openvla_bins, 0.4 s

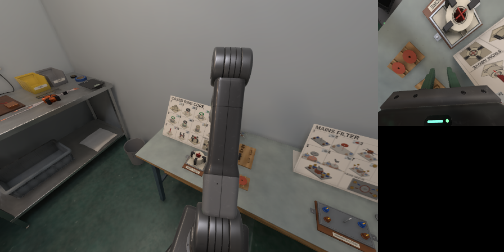R 198 131 887, 0 77 64, -46 -57 68, 30. Base. Camera 790, 0 -77 -64

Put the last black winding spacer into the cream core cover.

172 132 126 128 87 93 70 128 128 128
